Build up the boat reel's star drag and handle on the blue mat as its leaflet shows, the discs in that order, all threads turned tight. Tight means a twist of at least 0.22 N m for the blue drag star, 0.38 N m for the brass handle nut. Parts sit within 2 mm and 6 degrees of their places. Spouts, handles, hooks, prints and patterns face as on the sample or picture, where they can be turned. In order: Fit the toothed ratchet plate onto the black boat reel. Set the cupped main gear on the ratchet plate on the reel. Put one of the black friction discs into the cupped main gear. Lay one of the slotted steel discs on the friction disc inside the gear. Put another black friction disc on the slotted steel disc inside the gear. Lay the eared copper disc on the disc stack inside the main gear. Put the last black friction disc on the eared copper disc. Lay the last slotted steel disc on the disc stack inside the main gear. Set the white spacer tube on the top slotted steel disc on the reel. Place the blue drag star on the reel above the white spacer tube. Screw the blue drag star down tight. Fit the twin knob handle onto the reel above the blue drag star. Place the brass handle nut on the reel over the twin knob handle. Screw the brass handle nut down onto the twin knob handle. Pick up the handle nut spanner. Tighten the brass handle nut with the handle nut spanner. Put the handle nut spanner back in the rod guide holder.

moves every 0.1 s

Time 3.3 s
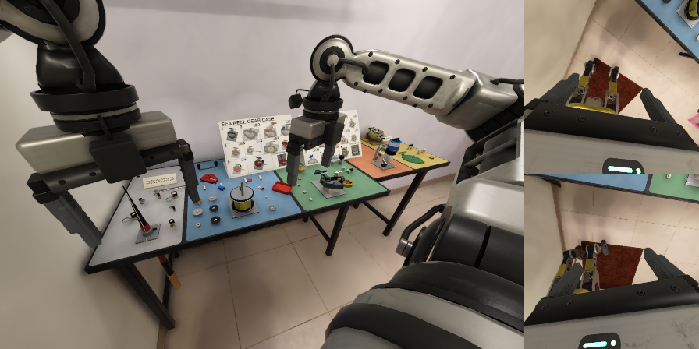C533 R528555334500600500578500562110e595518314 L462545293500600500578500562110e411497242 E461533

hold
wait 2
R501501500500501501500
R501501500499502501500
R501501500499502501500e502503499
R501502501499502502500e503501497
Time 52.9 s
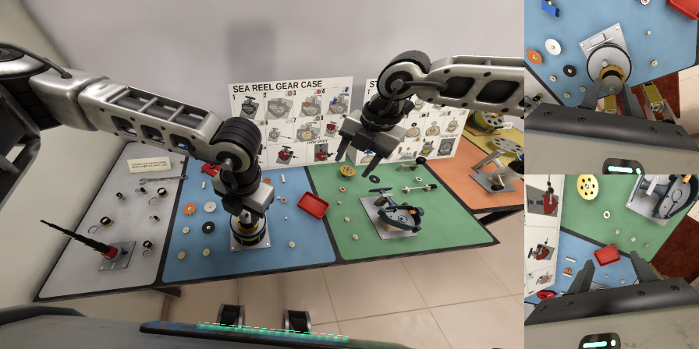C550 R558583326500600500568500427064e611520278 L491595297500600500587500450036e422526308 E504550

L500505500
L500505500
L500505500
L500505500
L500506500
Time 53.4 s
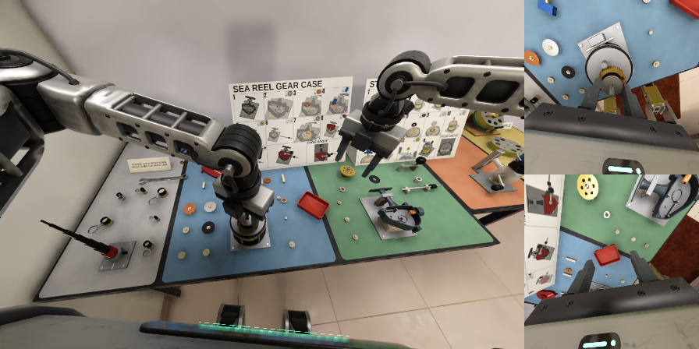C550 R558583326500600500568500427064e611520278 L491598297500600500587500450036e422527308 E504550

L500506500
L500505500
L500505500
L500505500
hold
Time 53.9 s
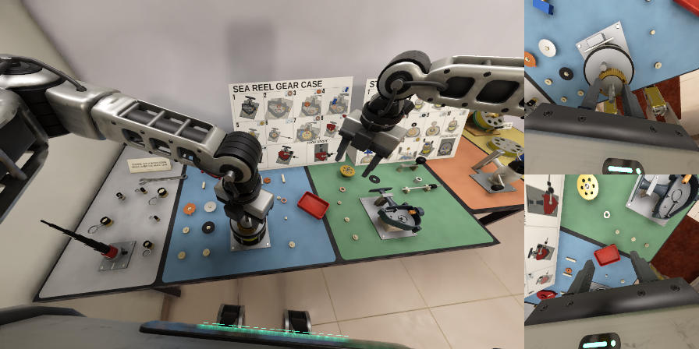C550 R558583326500600500568500427064e611520278 L491601297500600500587500450036e422529308 E504550

hold
hold
L500500500500500500516
hold
hold
hold
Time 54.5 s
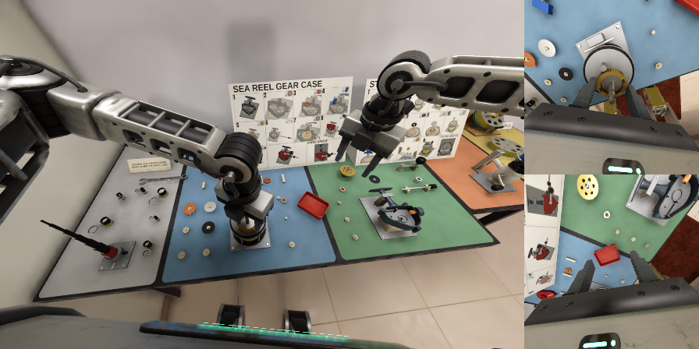C550 R558583326500600500568500427064e611520278 L491601297500600500587500450052e422529308 E504550

L500497500
L500491500
L498480500
L496469500500498500500
L490466502500495500500
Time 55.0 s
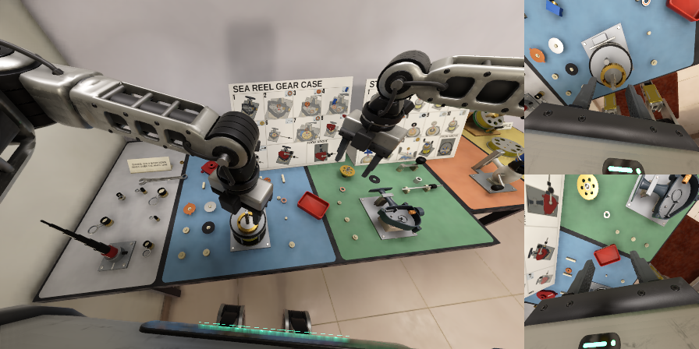C550 R558583326500600500568500427064e611520278 L490591297500600500588500452052e420525307 E504550

L481469504500490500500
L472484505500486500500
L468505505500485500500
L468524505500485500500e468510483
L470534505500485500500e474515484
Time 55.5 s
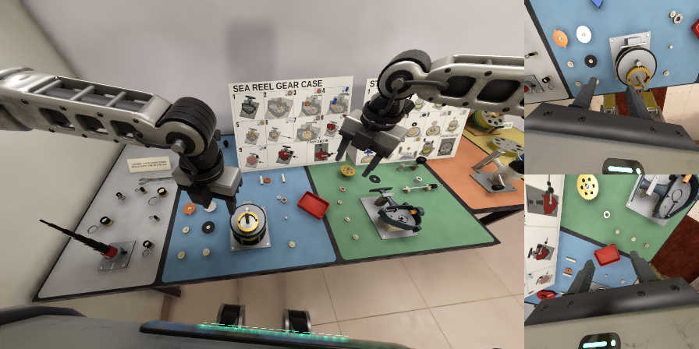C550 R558583326500600500568500427064e611519278 L474591300500600500597500477052e405522300 E504550

L473539505500487500500e479520486
Re500499500 L476542504500488500500e483521487
L479542503500489500500e488519489
L482538503500491500500
L485531503500493500500
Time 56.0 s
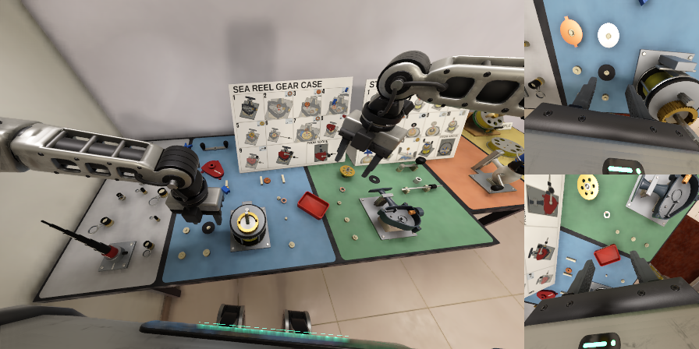C550 R558584326500600500568500427064e611520278 L462614302500600500600500497052e396533293 E504550

L490522502500496500500
L495512501500498500500
hold
hold
hold
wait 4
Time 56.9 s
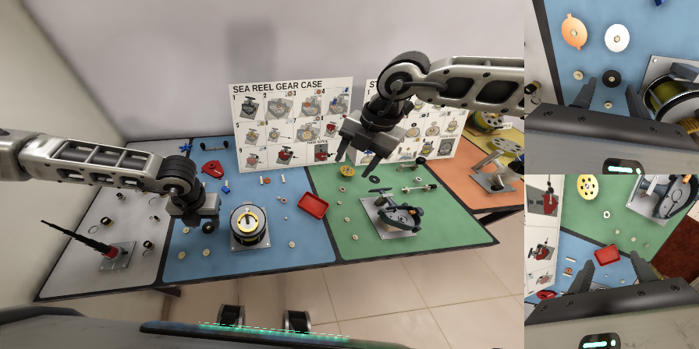C550 R558584326500600500568500427064e611520278 L460618302500600500600500500052e394536291 E504550

L501504500
L500508500
L500510500
L500510501
L500509501
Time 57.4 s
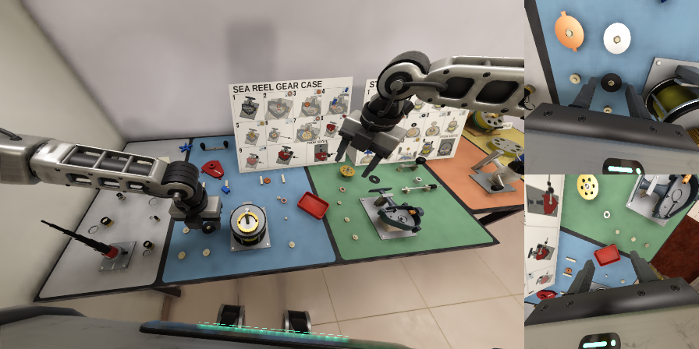C550 R558584326500600500568500427064e611520278 L461623303500600500600500500052e395538292 E504550

L500508500
hold
L500501500
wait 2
L500500500500500500460
L500500500500500500460
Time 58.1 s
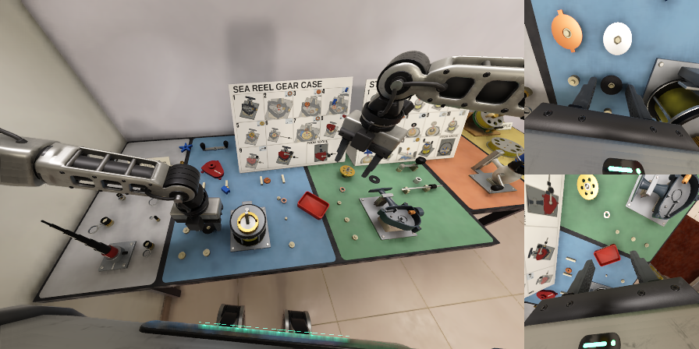C550 R558584326500600500568500427064e611520278 L461624303500600500600500500043e396539292 E504550

L500500500500500500460
L500500500500500500490
L501496500500500500490
L501489500500499500490
L505478499501497500500
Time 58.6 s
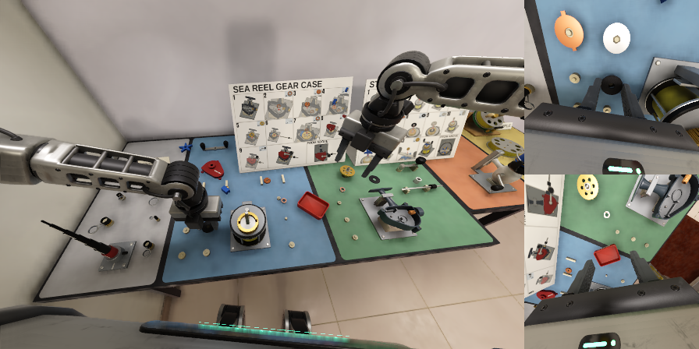C550 R558584326500600500568500427064e611520278 L461621302500600500600500501036e395538292 E504550

L511465498500495500500
L516457497500492500500
L520454496500490500500
Re500501500 L524454495499489501500e517478515
Re500502500 L527454495499487500500e522476517
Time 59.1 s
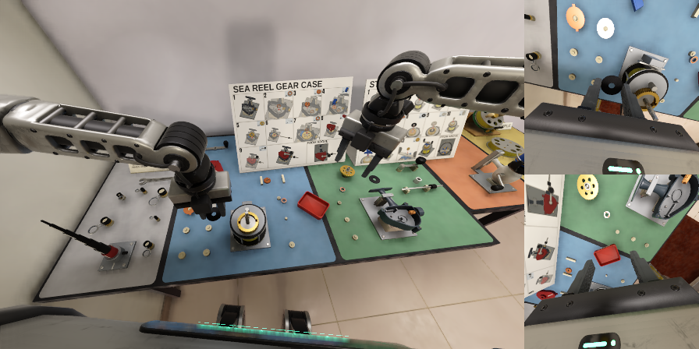C550 R558583326500600500568500427064e611520278 L470599301500600500599500516036e400529297 E504550

L531458495500485500500e525477517
Re501500499 L534464494500484500500
L535477494500483500500
L533495494500484500500
L525509495500488500500
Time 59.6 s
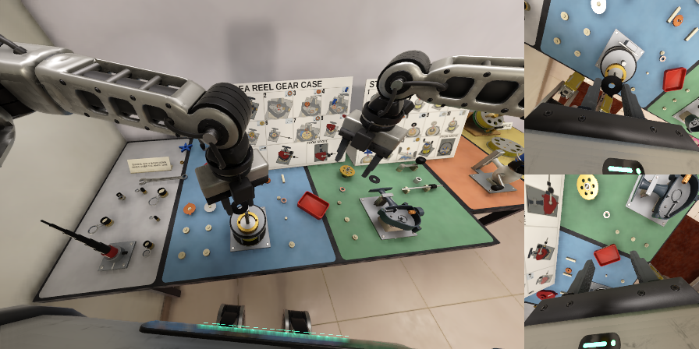C550 R558583326500600500568500427064e611520278 L488584297499600500590500545036e417520306 E504550

L513515498500494499500
L504513500500498499500
hold
L500502500
hold
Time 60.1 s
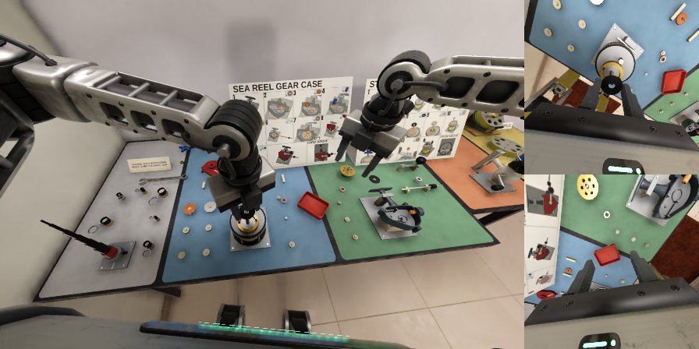C550 R558583326500600500568500427064e611520278 L492589297500600500587500550036e421523308 E504550

L499500500
L499500500
L499502501
L500504501
L500505501
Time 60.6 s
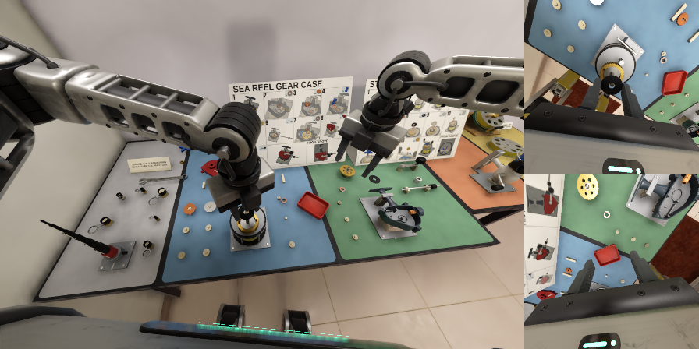C550 R558583326500600500568500427064e611520278 L491590297500600500587500550036e421523308 E504550

L500505500
L500505499
L500505500
L500506500
L500506500
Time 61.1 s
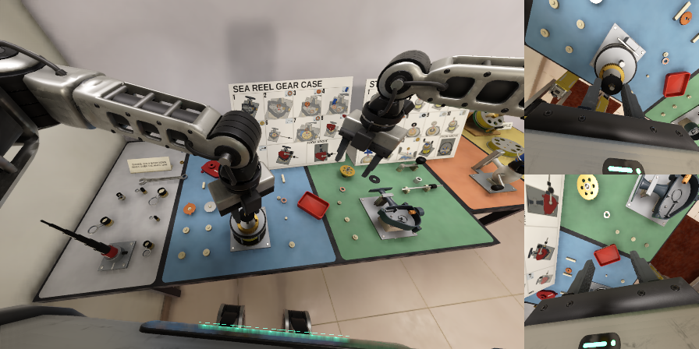C550 R558583326500600500568500427064e611520278 L491593297500600500587500549036e421525308 E504550

L500505500
L500505500
L500505500
L500505500
L500505500
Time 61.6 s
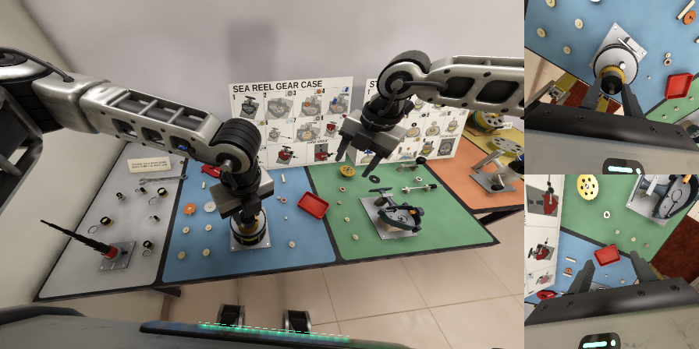C550 R558583326500600500568500427064e611520278 L491595297500600500587500549036e421527308 E504550

L500506500
L500506500
L500505500
L500505500
L500505500
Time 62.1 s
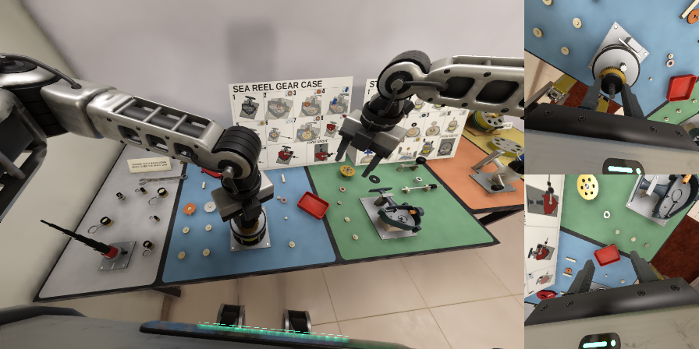C550 R558583326500600500568500427064e611520278 L491599297500600500587500549036e422529308 E504550

L500505500
L500505500
L500506500
L500504500
L500502500
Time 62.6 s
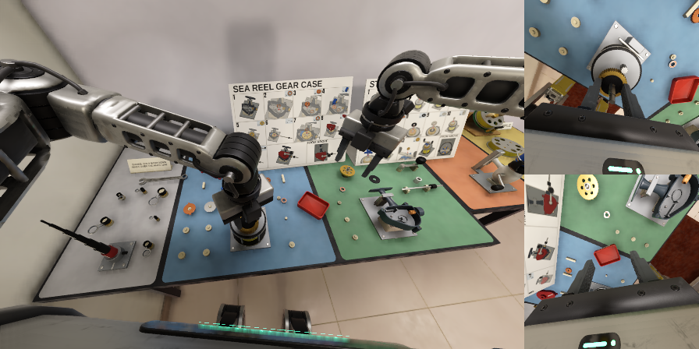C550 R558583326500600500568500427064e611520278 L491601297500600500587500549036e422530308 E504550

hold
hold
hold
L500500500500500500522
hold
hold
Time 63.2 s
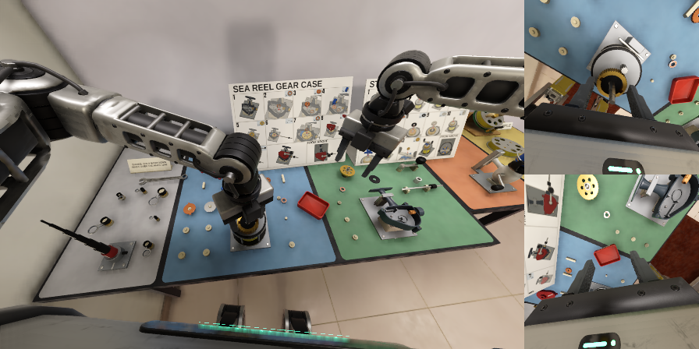C550 R558583326500600500568500427064e611520278 L491601297500600500587500549058e422530308 E504550

hold
L499496500500499500500
L498490501500498500500
L491489504500492500500
L480492509500483500500
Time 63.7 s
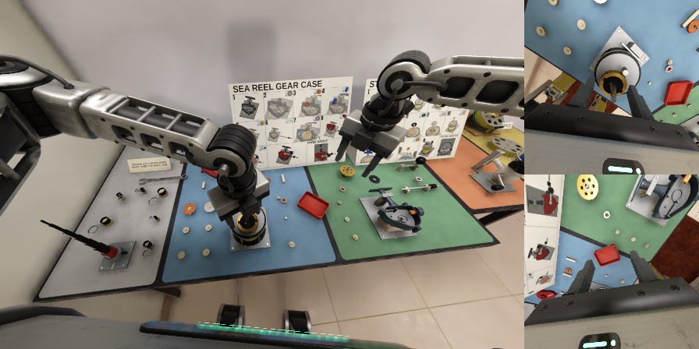C550 R558583326500600500568500427064e611520278 L488598298500600500582500557058e419529307 E504550

L470500513500476500500
L465509515500472500500
L464516515500470500500
L464518515500470500500
L464519516500470500500
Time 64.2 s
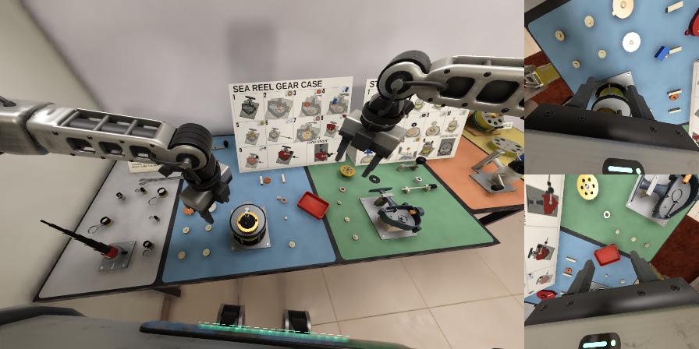C550 R558583326500600500568500427064e611520278 L471603306500600500545500589058e401531298 E504550

L464519516500470500500
L464518515500470500500e478502480
L463518515500470500500e480502480
L465517516500472500500
L467517514500474500500
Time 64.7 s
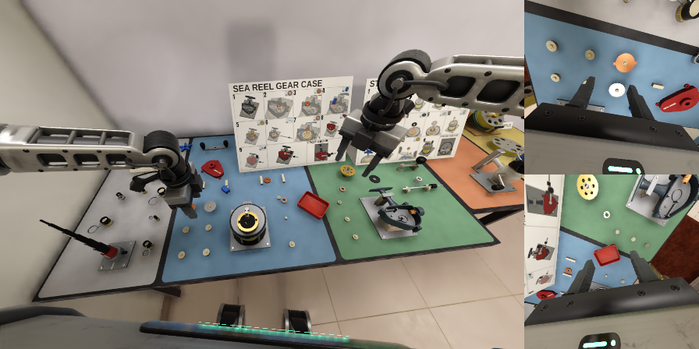C550 R558583326500600500568500427064e611520278 L449614315501600500485500599058e389534286 E504550

L474513511500478500500
L483509508500485501500
L491505504500492501500
L496502502
hold
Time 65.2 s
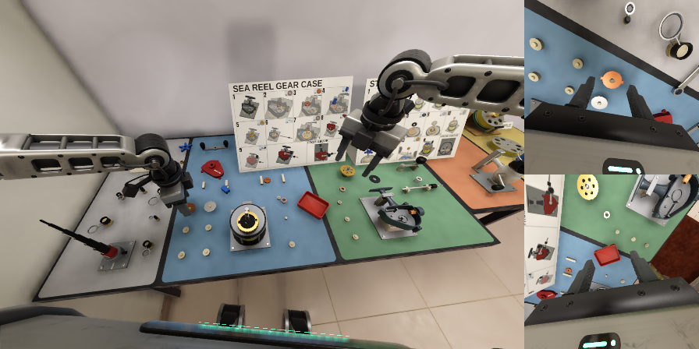C550 R558583326500600500568500427064e611520278 L442618318500600500466500594058e386535283 E504550

L500500500500500500500
hold
L501502500
L500506500
L500509500
L500510501
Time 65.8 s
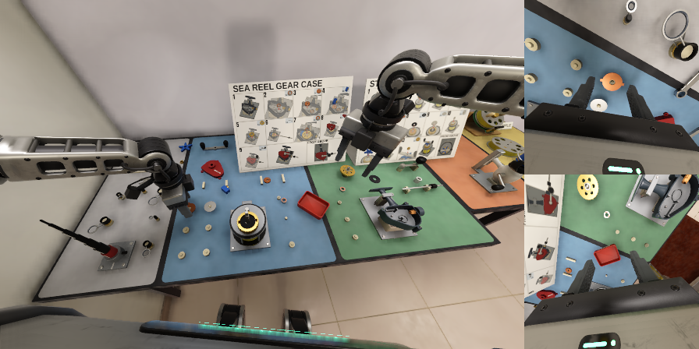C550 R558583326500600500568500427064e611520278 L443620318500600500466500594058e387536283 E504550

L500510501
L500509500
L500506500
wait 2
L500500500
hold
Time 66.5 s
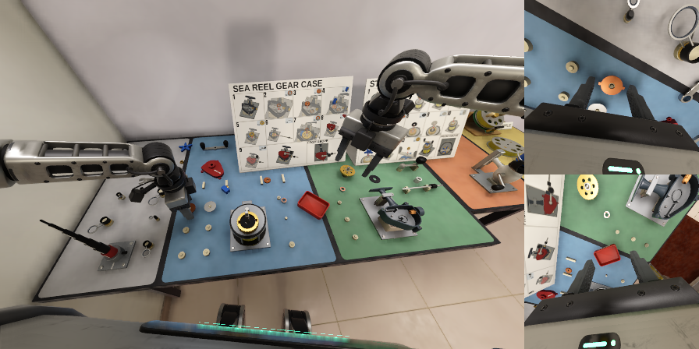C550 R558583326500600500568500427064e611520278 L443624318500600500466500594058e387538284 E504550

R500500500500500500488 L500500500500500500460
L500500500500500500460
L500500500500500500460
L500500500500500500490
R503502502 L500497500500500500490
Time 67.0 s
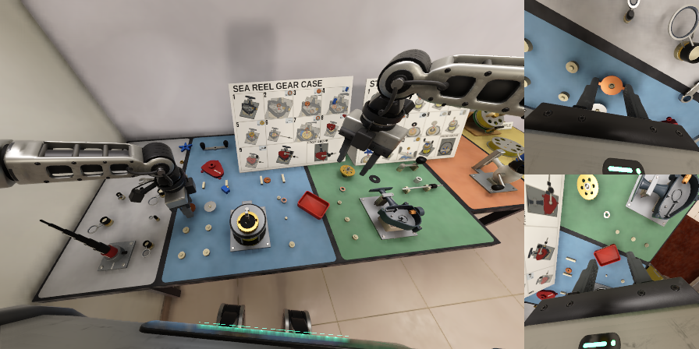C550 R558583326500600500568500427052e611520278 L443624318500600500466500594045e387538284 E504550

R508506504 L500490500500499500490
R517512508 L503480499500497500500
R527519514 L509471496500493500500
R535525518 L516465493500487500500
R538528519 L525464489500481500500e505488508
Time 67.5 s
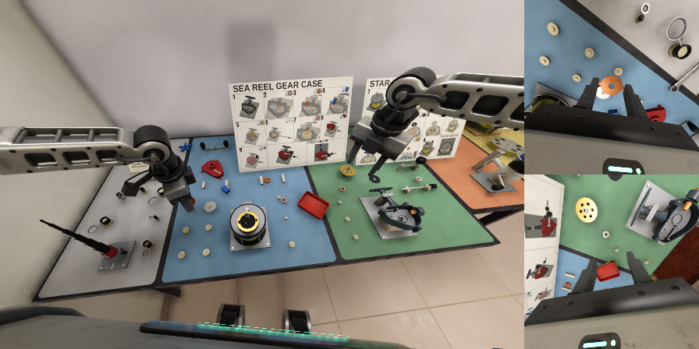C550 R572593333500600500568500427052e613524276 L448609316500600500452500588045e386534283 E504550

R539529519 L531467486500477500500e512487515
R539530520 L535470485500473500500e517491519
R538531520 L537472484499471500500e519492521
R537531519 L538473484499470500500
R536531518 L538474484500470500500
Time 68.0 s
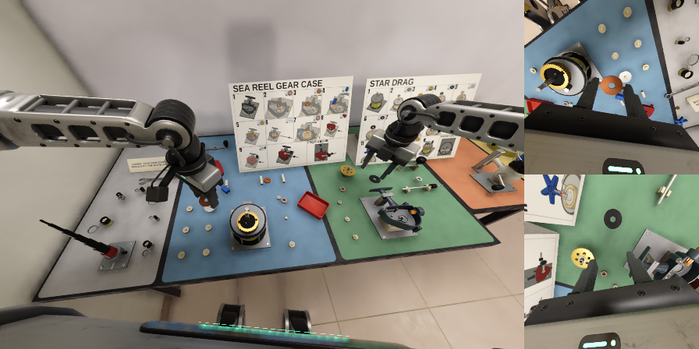C550 R593610343500600499568499427052e612532277 L468593308500600500414500552045e396529293 E504550

R534530517 L537474484500470500500
R527524515 L537474484500470499500
R518516511501500500500 L537476484500470499500
R510509506 L535487485499472500500
L530503487499476500500
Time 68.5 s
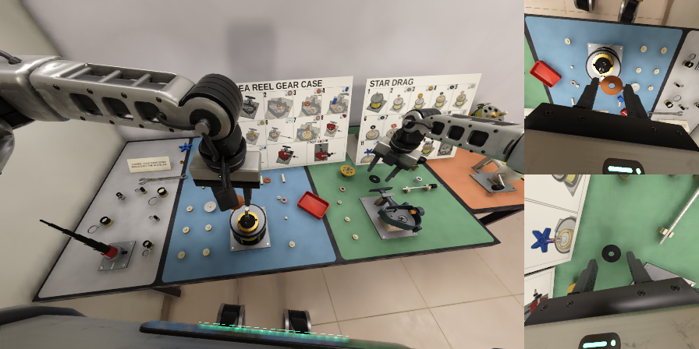C550 R604620349500600500568500427052e607539282 L487583299500600500400500501045e414524305 E504550

L521514491500483500500
L510516496500492499500
L503512499
R500500500
hold
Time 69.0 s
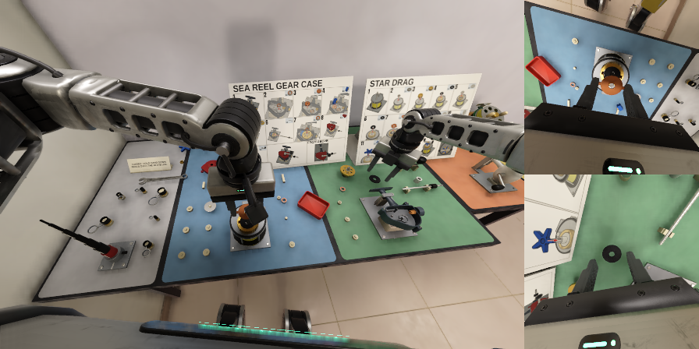C550 R604619349500600500568500427052e607539281 L492588297501600500401501489045e420527307 E504550

hold
L499501501
R500500500500499500500 L499503501
L499504501500499500500
R500500500500499500500 L500505501
R500500500500498500500 L500505500e502500501
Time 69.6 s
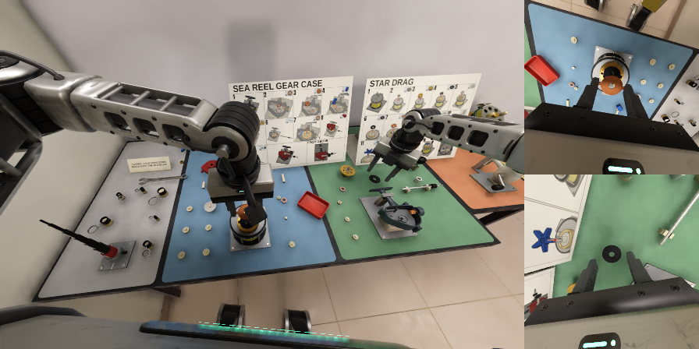C550 R604619349500600500569500428052e607539281 L491590298501600500401501489045e420528307 E504550

R500501500500498500500 L500505500e502499501
R500501500500498500500 L500505500
R500501500500498500500 L500506500
R500500500500498500500 L500505500
R500500500500498500500 L500505500
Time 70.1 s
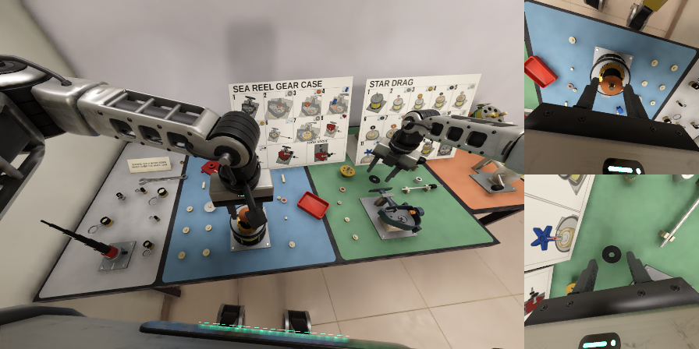C550 R604620349500600500572500430052e607539282 L491593298501600500401501489045e420529307 E504550

R500500500500498500500 L500505500
R500500500500498500500 L500505500
R500500500500498500500 L500505500
R500500500500498500500 L500505500
R500501500500498500500 L500505500
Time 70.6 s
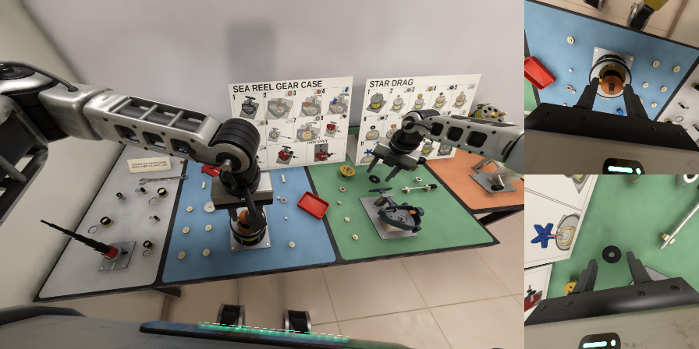C550 R604620349500600500574500433052e607539282 L491596298500600500401500489045e420531307 E504550

R500501500500498500500 L500505500
L500505500
R500500500500498500500 L500505500
L500506500
R500500500500498500500 L500506500
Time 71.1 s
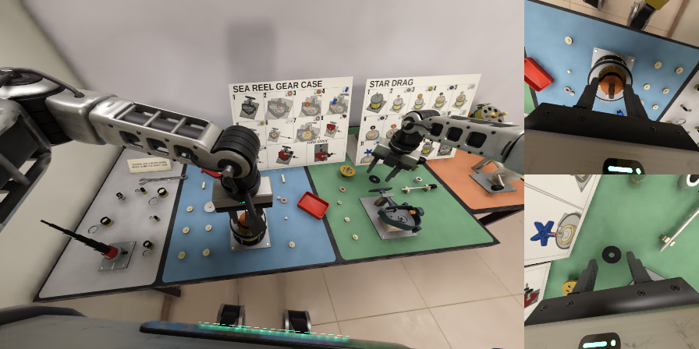C550 R604620349500600500577500436052e607540282 L491599298501600500401501489045e420533307 E504550

R500500500500498500500 L500505500
R500500500500498500500 L500505500
R500501500500498500500 L500504500
R500501500500498500500
R500500500500498500500
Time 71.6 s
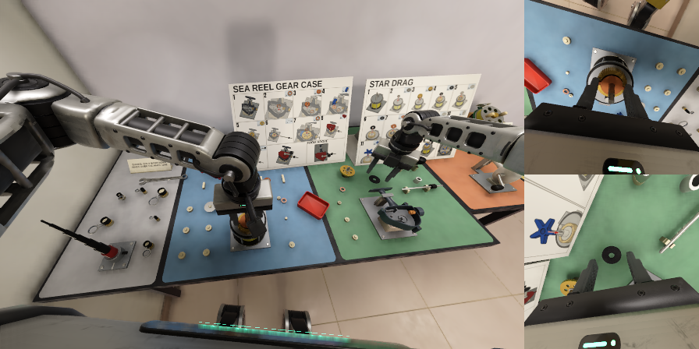C550 R604621349500600500579500439052e607540282 L491601298500600500401500489045e421534307 E504550

R500500500500498500500
R500500500500498500500
R500500500500498500500
hold
hold
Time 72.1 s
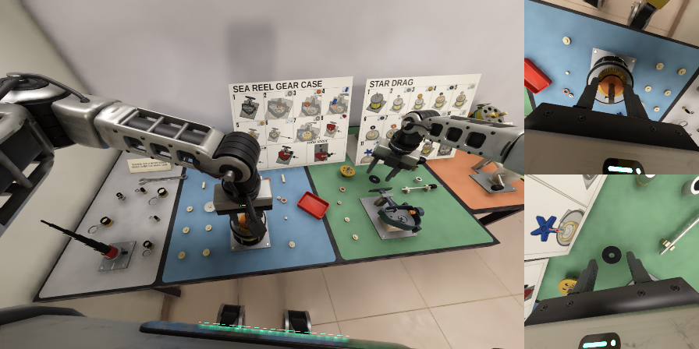C550 R604621349500600500581500442052e607540282 L491601298500600500401500489045e421534307 E504550

hold
R500501500500499500500
R500501500500498500500
R500500500500498500500
R500500500500498500500
R500500500500498500500
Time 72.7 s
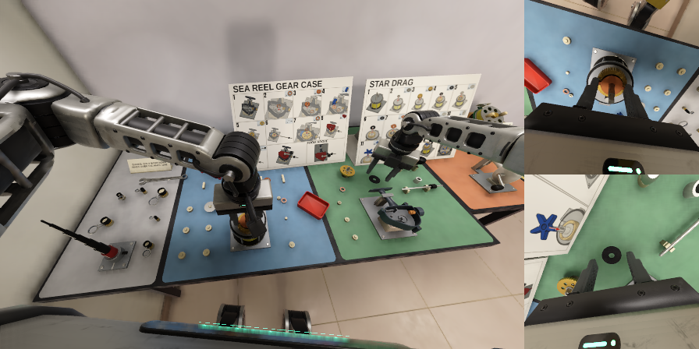C550 R604621349500600500583500444052e607540282 L491601298500600500401500489045e421534307 E504550

R500500500500498500500
R500500500500498500500
R500501500500498500500
R500501500500498500500
R500501500500498500500
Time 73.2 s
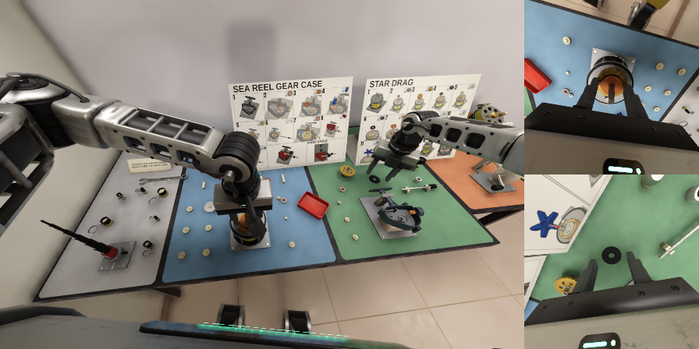C550 R604621349500600500585500447052e607540282 L491601298500600500401500489045e421534307 E504550

R500500500500498500500
R500500500500498500500
R500500500500498500500
R500501500500498500500
R500501500500498500500
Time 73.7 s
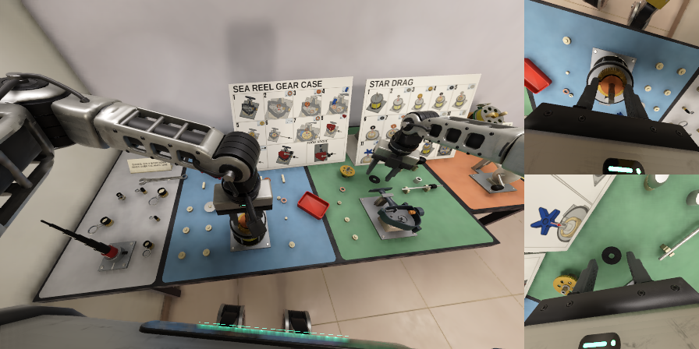C550 R604621349500600500587500451052e607540282 L491601298500600500401500489045e421534307 E504550

R500501500500498500500
R500501500500498500500
R500502500500498500500
R500502500500498500500
R500503500
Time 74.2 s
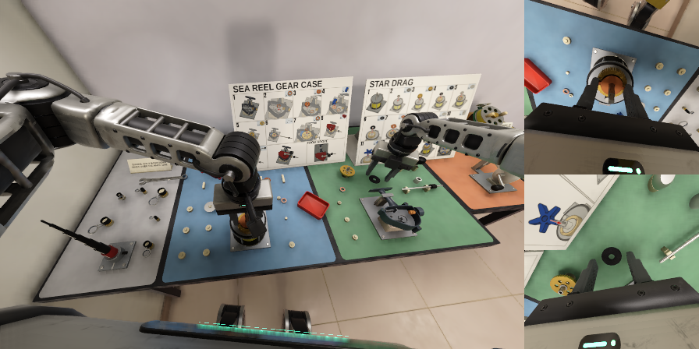C550 R604622349500600500589500454052e607541282 L491601298500600500401500489045e421534307 E504550

R500505500
R500506500
R500506500
R500505500
R500505500
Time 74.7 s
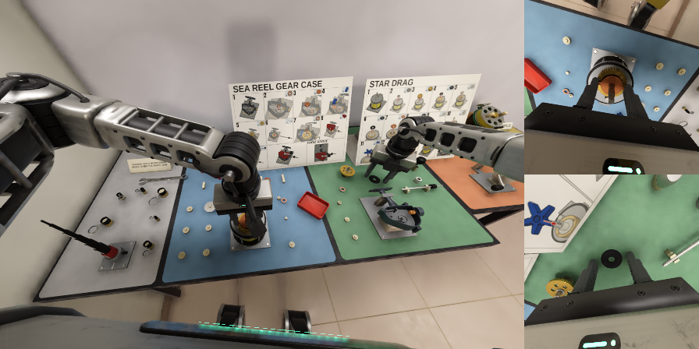C550 R604625349500600500589500454052e606542282 L491601298500600500401500489045e421534307 E504550

R500504500
hold
hold
R500501500500499500460 L500500500500500501510
R500501500500499500460
